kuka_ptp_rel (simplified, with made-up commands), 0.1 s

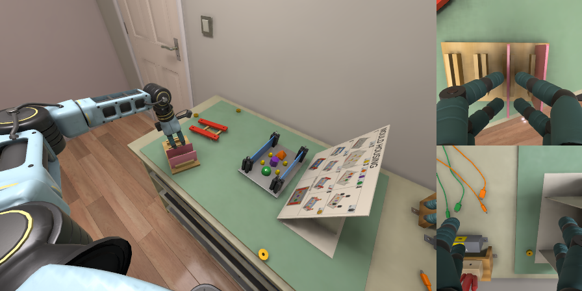R joints -25 119 30 108 116 -84 -46, 431 -339 274, 0 0 -100, 24 97 0, 112, tips 19 -66 131, 19 66 131, -19 66 131, -19 -66 131. L joints 86 72 -95 87 -88 73 -113, 506 414 112, 11 -9 -99, -62 -78 0, 12, tips 19 14 130, 19 -14 130, -19 -14 130, -19 14 130. Torso joints 702. Base. Head 27 45. Camera 126 37 605, 63 32 -71, 45 -89 0

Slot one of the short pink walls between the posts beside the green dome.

L: PTP_REL {A1 -0.76, A2 -0.29, A3 -0.17, A4 -0.44, A5 -0.11, A6 -0.90, A7 -0.16}
L: GRIP(0.0)
L: SET_thumb({thumb_x 0.0, thumb_y 1.8, thumb_z 0.9})
L: SET_index({index_x 0.0, index_y -1.9, index_z 1.2})
L: SET_middle({middle_x 0.0, middle_y -2.3, middle_z 1.2})
L: SET_ring({ring_x 0.0, ring_y 2.5, ring_z 1.2})
